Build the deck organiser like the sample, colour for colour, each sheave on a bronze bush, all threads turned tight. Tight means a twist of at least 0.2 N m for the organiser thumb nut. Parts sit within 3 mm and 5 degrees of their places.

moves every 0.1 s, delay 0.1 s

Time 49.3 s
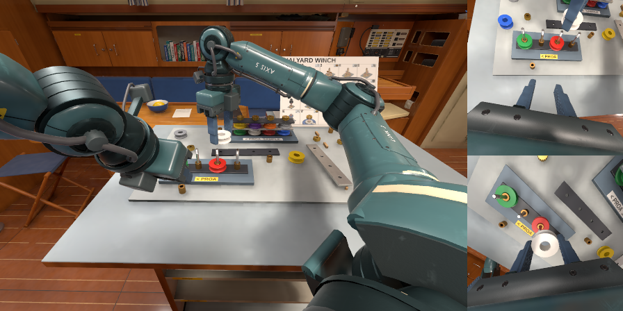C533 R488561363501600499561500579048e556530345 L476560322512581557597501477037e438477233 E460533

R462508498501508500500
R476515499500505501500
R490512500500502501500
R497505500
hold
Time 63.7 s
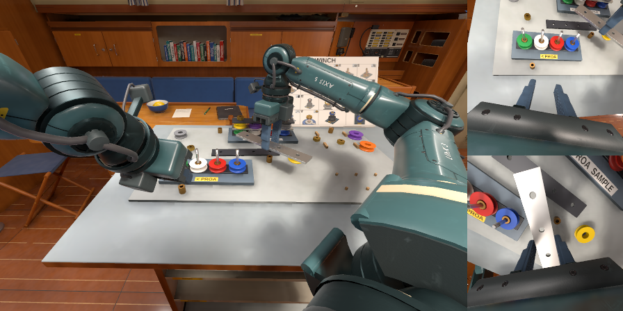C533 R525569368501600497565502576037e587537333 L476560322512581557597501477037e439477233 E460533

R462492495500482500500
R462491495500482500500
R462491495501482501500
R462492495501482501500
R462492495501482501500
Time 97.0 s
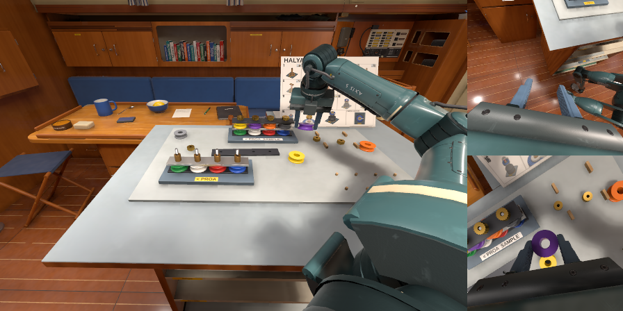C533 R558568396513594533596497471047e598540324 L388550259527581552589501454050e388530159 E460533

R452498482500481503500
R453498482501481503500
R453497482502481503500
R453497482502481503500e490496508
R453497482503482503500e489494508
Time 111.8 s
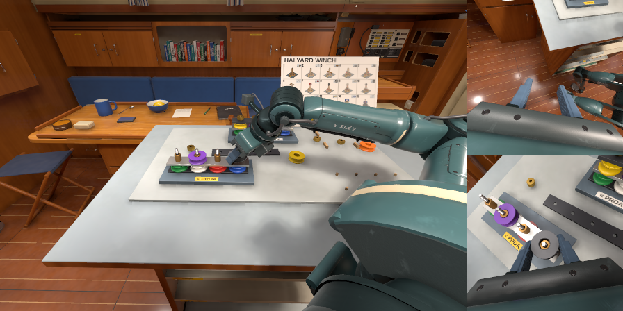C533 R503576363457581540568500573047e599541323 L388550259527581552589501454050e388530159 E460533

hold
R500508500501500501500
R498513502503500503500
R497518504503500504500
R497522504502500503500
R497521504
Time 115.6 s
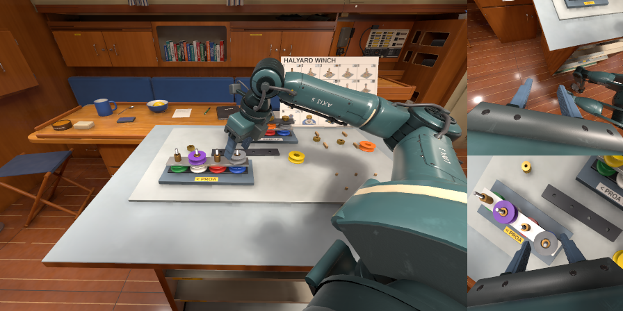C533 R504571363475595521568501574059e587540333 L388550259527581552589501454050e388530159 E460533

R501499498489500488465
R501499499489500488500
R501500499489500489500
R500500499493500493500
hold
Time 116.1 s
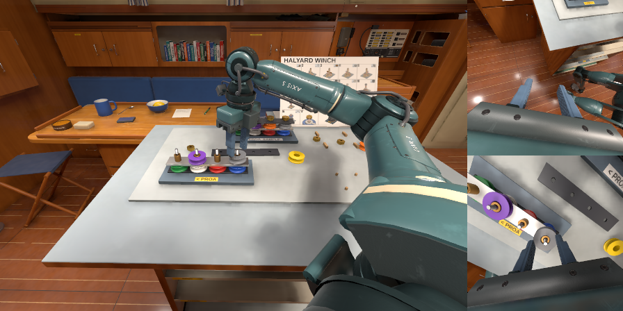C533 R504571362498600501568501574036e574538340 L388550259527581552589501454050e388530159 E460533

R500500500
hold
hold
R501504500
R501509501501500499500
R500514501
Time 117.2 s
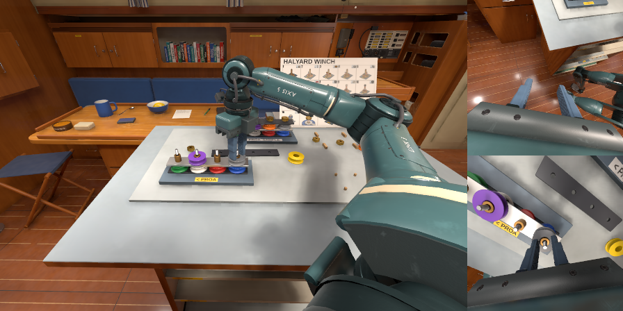C533 R504574363500600501568499574024e574539341 L388550259527581553589501454050e388530160 E460533

R500512500
R500503500
R500501500
hold
R500501500
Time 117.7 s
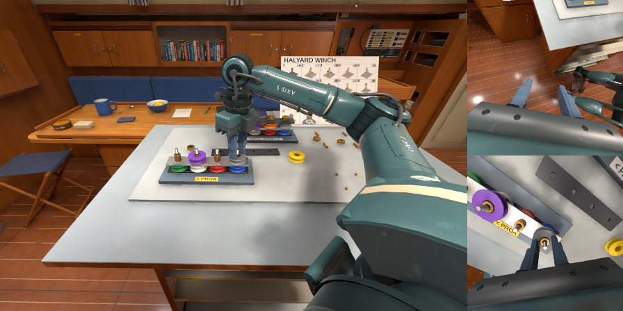C533 R504574362501600500568500574024e573539341 L388550259527581552589501454050e388530159 E460533

hold
R501498500
R505486502500500501500
R512474504501500501540
R527477508502500502540
R541488513503500503540
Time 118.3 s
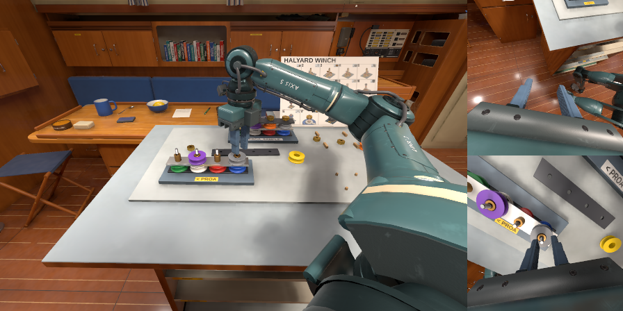C533 R508567363500600501568500574033e577537339 L388550259527581552589501454050e388530159 E460533

R549498516503500503532
R550505516503500503500
R550507516503500504500
R550507515504500504500
R550507516504500503500
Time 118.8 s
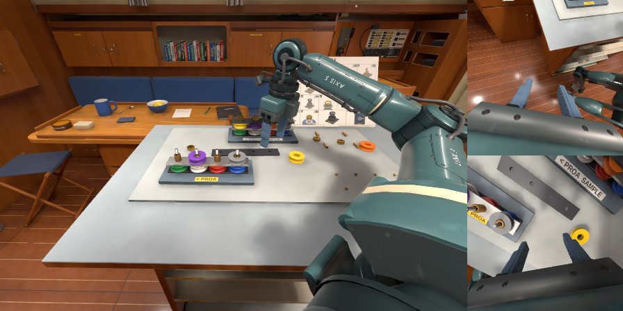C533 R534567372493600506568501574070e597540326 L388550259527581552589501454050e388530159 E460533

R549508516503500503500
R550508516503500503500
R550507515504500503500e519504477
R550507515504500503500e516504480
R549507516503500503500e512503483
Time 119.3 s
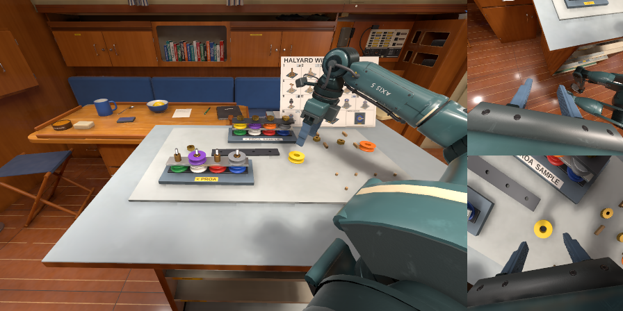C533 R559571380487598512567500574070e606541315 L388550259527581552589501454050e388530159 E460533

R550508516503500503500e510502486
R550508515504500503500e507502488
R549507515504501503500e503502493
R549507516504501503500e500502498
R549507516503500503500
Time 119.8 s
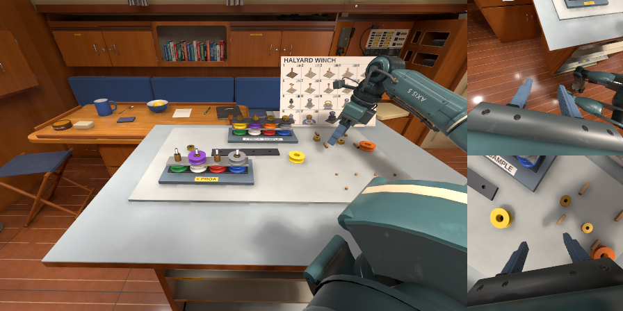C533 R586575389481596518568500573070e611542308 L388550259527581552589501454050e388530159 E460533

R550507516503500503500
R548507515504500503500
R545507515504500503500
R536509512503500502500
R525511509502500501500
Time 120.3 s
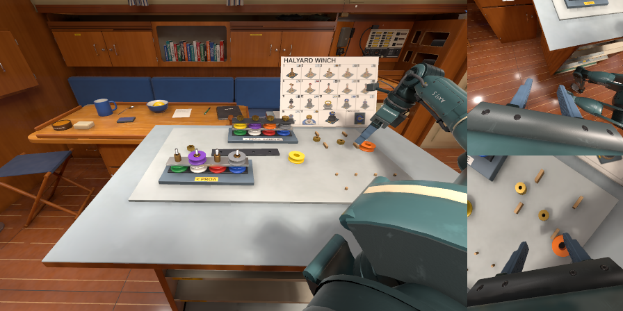C533 R612579397474594524568500573070e607542313 L388550259527581552589501454050e388530159 E460533

R513507505
hold
hold
R500500500500500500500
hold
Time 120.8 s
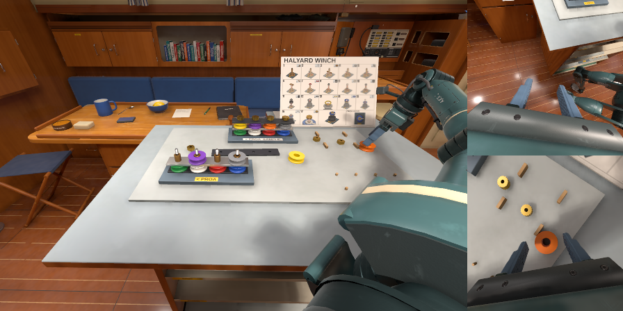C533 R619581400473593525568500574070e604541317 L388550259527581552589501454050e388530159 E460533

hold
hold
hold
R500506500
R500512500
R500515500
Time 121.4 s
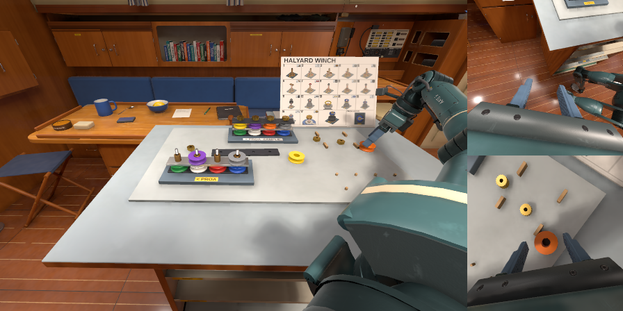C533 R619584400473593525568500574070e605542317 L388550259527581552589501454050e388530159 E460533

R500514500500500500460
R500509500500500500460
R500505500500500501460
R500502500500500500460
R500501500500500500460
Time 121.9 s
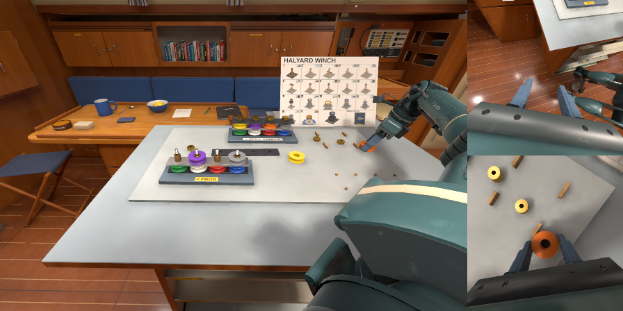C533 R619588400472593525568500574050e605542317 L388550259527581552589501454050e388530159 E460533

R500500500500500500490
R500500500500500500490
R500500500500500500490
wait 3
R499484500
R495468499
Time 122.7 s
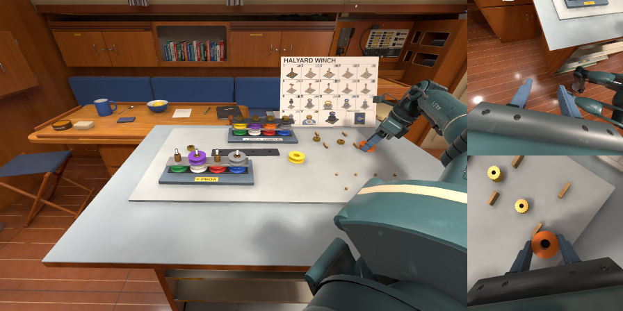C533 R619588400473593525568500574049e605542317 L388550259527581552589501454050e388530159 E460533

R479466495
R463473490e514505481 Le500500500
R453483487
R448491485
R447495485
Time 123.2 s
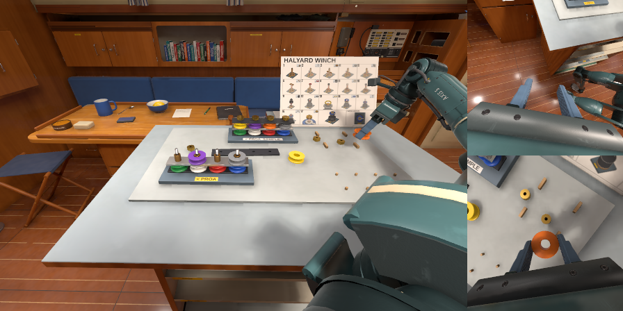C533 R605574396473593526568499573049e609543310 L388550259527581552589501454050e388530159 E460533

R447496485
R446495486
R447495486e499503500
R447495486
R446495486
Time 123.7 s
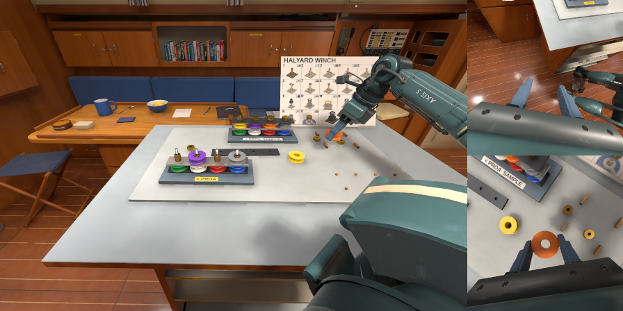C533 R577571388473593525568500573049e612543305 L388550259527581552589501454050e388530159 E460533

R446495485
R447495485
R447495486
R447495486
R447495486
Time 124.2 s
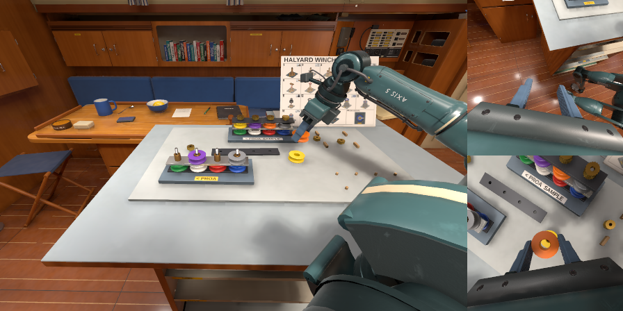C533 R548568380473593525568500573049e609542311 L388549259527581552589501454050e388530160 E460533

R447495486
R447495486
R448495486499500500500
R448495486e470493527
R448495486e467491527
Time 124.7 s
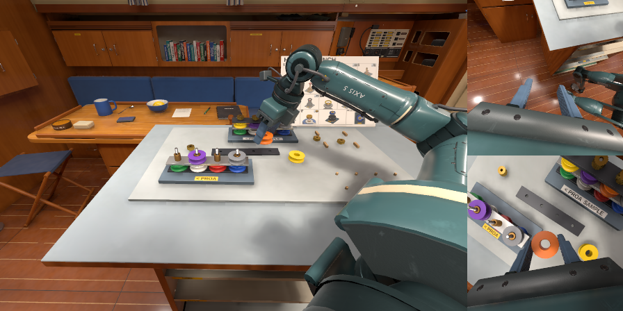C533 R519565372473593525568500573049e597540325 L388549259527581552589501454050e388530160 E460533

R448494486e465491526
R451496486e463494524
R461500489e471495517
R471504492
R485503496
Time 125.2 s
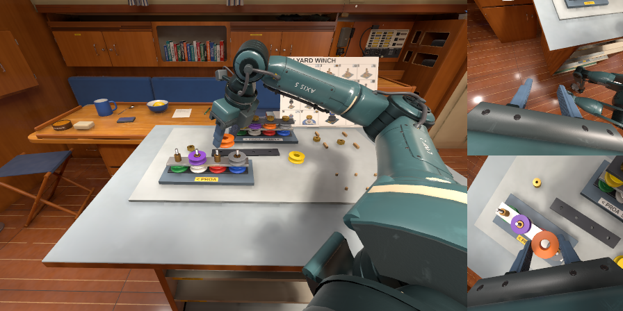C533 R494564364473593525568500573049e579537338 L388550259527581552589501454050e389530159 E460533

R495502499
hold
hold
R500504500
R500510500
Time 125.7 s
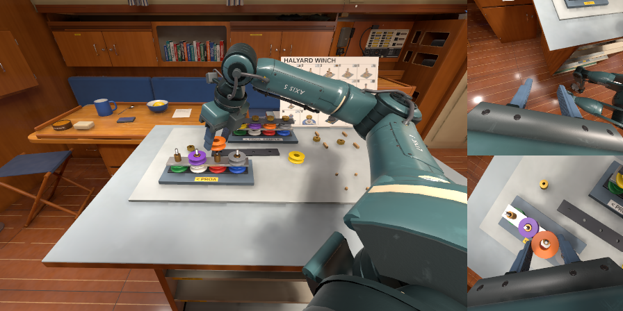C533 R490565363473593525568500573049e576537339 L388550259527581552589501454050e388530159 E460533

R500515500
R500516500
R501514501
R500511500
R500512500
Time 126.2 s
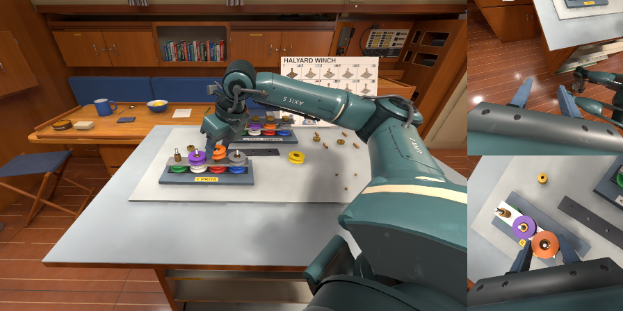C533 R490573363473593525568500574049e577539339 L388550259527581552589501454050e388530159 E460533

R500514500
R500514500
R501512500
hold
hold
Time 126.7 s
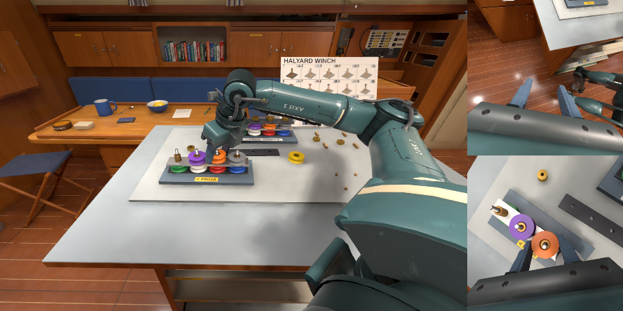C533 R489576363472593525568500574049e578540339 L388550259527581552589501454050e388530160 E460533

hold
R500509500
R500512501
R500513501498500498500
R499513501
hold
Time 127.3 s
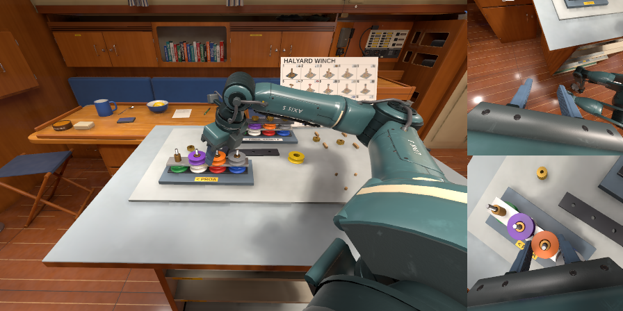C533 R489578363472593525568500574049e578540339 L388550259527581552589501454050e388530160 E460533

R500510501
R500506501499500499500
R501502500
R501501500
R500501500500500500500
R500501500
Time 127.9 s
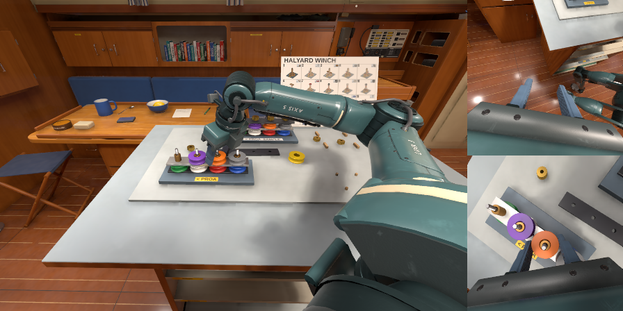C533 R490577363473593525568500574049e578540339 L388550259527581552589501454050e388530159 E460533

hold
R500501500499500500513
R500500500
R501496500
R502484501500500499500
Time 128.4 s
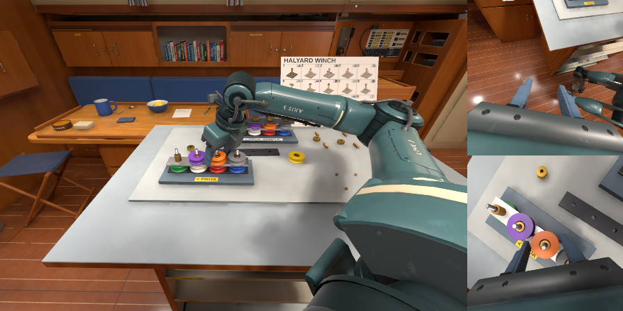C533 R490578363472593524568501574062e578540339 L388550259527581552589501454050e388530159 E460533

R506473502500499499508
R519470505499498497500
R534475509497496495500
R543487512496495493500
R547500513495495493500
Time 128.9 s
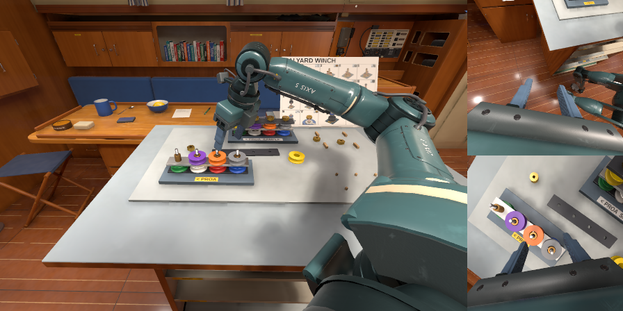C533 R500565366477595521564499576070e580538337 L388550259527581552589501454050e388530159 E460533

R548507513495495493500
R549511513495494492500
R548512513496494492500
R547513513495495493500
R548513513495495493500
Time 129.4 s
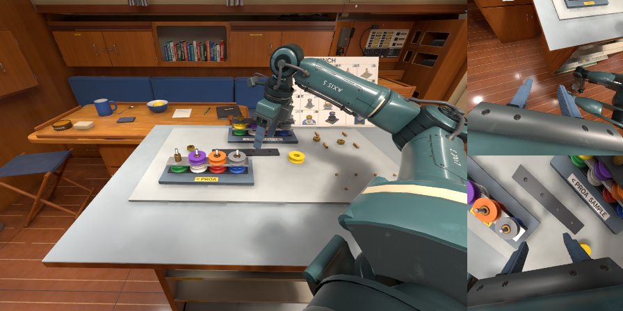C533 R526569373488599510556498583070e591540330 L388550259527581552589501454050e388530159 E460533

R548513513495494493500
R546515512495494494500
R542518511496495494500
R530521508497497496500
R516520505498498498500
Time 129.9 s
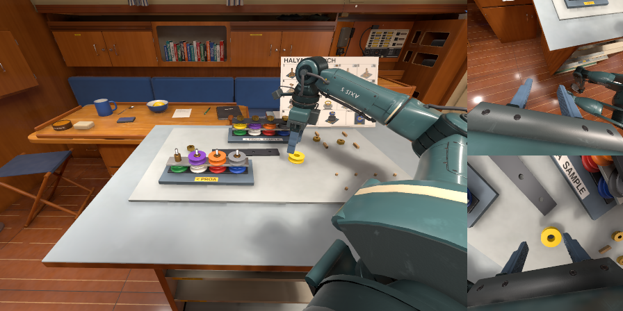C533 R550578380499600501547500588070e598541325 L388550259527581552589501454050e388530159 E460533

R506513502
hold
hold
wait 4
R499500500
hold
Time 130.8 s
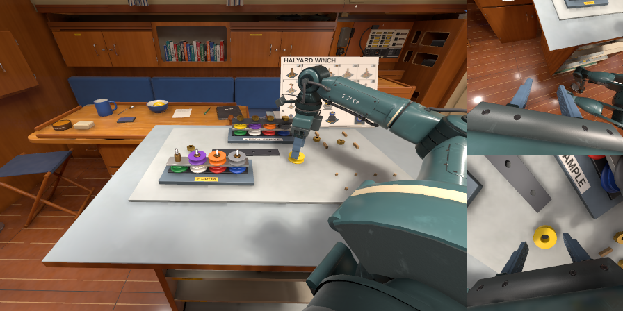C533 R552582381500600499546501589070e599541323 L388550259527581552589501454050e388530159 E460533

hold
hold
R500506500
R500512500
R500515500500500499500
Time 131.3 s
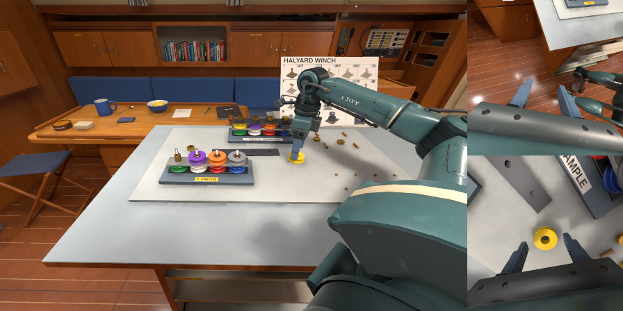C533 R552585381500600499546501589070e599541323 L388550259527581552589501454050e388530159 E460533

R500514500500500499460
R500510500500500500460
R500505500500500501460
R500501500500500500460
R500500500500500500460
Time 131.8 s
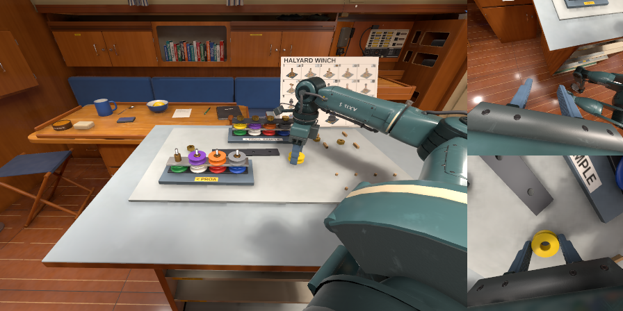C533 R552589381501600499546500589049e599542323 L388550259527581552589501454050e388530159 E460533

R500500500500500500490
R500500500500500500490
R500500500500500500490
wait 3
R498484499
R494469498
R481462496500501500500
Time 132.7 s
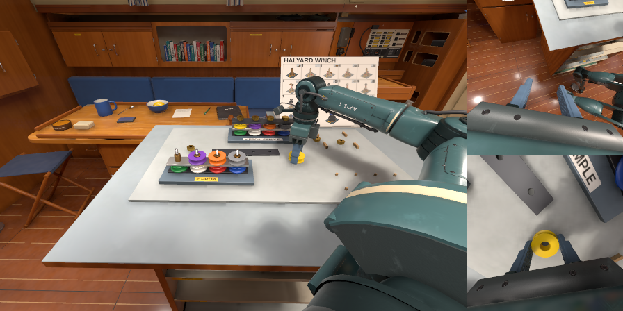C533 R552587381500600499547501589048e599541323 L388550259527581552589501454050e388530159 E460533

R468464494500503500500
R458471493500504500500e477493520 Le500500501
R453480491500504500500e475492520
R451486490500504500500e472492520
R449491490500504500500e469493520
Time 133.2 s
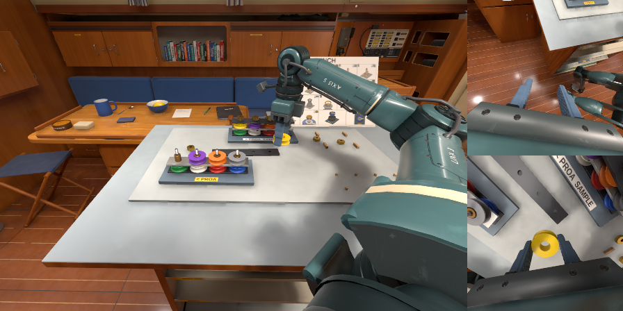C533 R532569377500600500552500586048e586538334 L388550259527581552589501454050e388530159 E460533

R448492490500504500500e467493519
R448493490500504500500e464493518
R449493490500504500500e463493516
R449494491500505500500e461493514
R448493491500505501500e460488511
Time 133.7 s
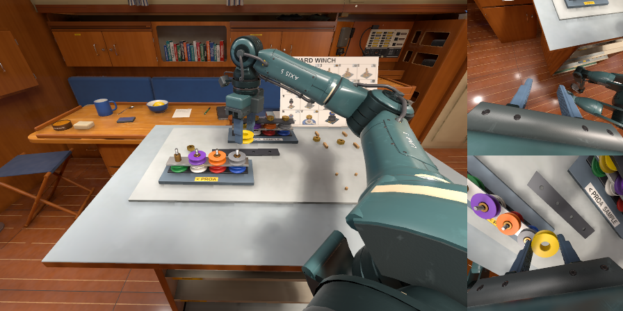C533 R507566371501600500557500582048e571535341 L388550259527581552589501454050e388530159 E460533

R448493490500504501500e460486508
R448493490500504500500e459486505
R449494490500504500500e457482502 L500500500
R449496490500504500500e457484499
R452498491500504501500
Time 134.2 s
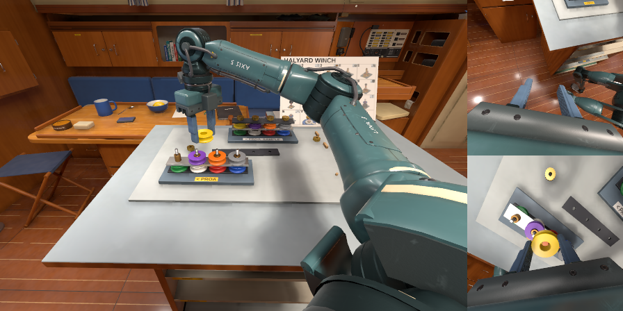C533 R479562366501600499564500577048e547527345 L388550259527581552589501454050e388530159 E460533

R463507493500503501500
R478515496
R491512499
hold
R500500500
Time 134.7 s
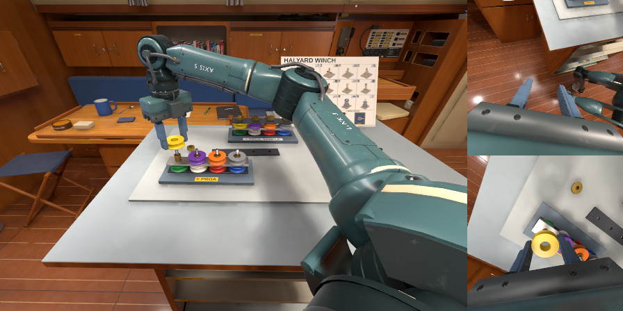C533 R462566362501600499567500574048e533526344 L388550259527581552589501454050e388530159 E460533

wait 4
R501500500
hold
hold
hold
R500504500
